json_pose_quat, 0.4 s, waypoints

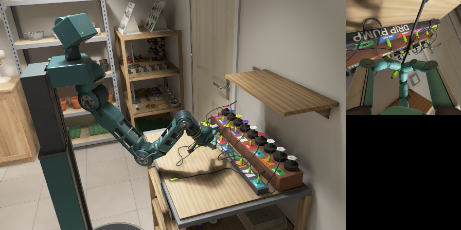R 593 -118 145, 72 55 -42, -5 65 76, 3, tips 0 -15 137, 3 2 137, -9 5 135. Base. Camera 115 -1185 808, 23 87 -43, 96 -28 -5
{"arm": {"position": [0.593, -0.118, 0.145], "rotation": [0.365, 0.141, 0.831, 0.396], "gripper": 0.003, "thumb": [0.000, -0.015, 0.137], "index": [0.003, 0.002, 0.137], "middle": [-0.009, 0.005, 0.135]}, "base": [0.000, 0.000, 0.000]}

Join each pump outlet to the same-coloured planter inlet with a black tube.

{"arm": {"position": [0.609, -0.133, 0.155], "rotation": [0.389, 0.328, 0.695, 0.507], "gripper": 0.000, "thumb": [0.000, -0.010, 0.133], "index": [-0.004, -0.002, 0.131], "middle": [-0.005, 0.003, 0.133]}}
